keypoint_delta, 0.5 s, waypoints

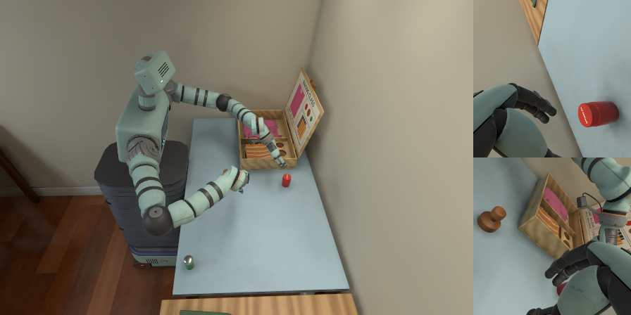R 45 884 736, 15 99 5, 29 -9 95, 40, tips 12 13 105, 18 66 105, 3 66 105. L 226 907 918, 54 82 17, -31 0 95, 59, tips 12 -4 104, 17 -75 105, 3 -75 105. Base. Camera 1042, 1 70 72, 100 -2 0

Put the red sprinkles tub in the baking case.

R499503417470504524488494527t500497500i500503500m500503500 L509515474499501503502500495t500502500i500499500m500499500 B500500500
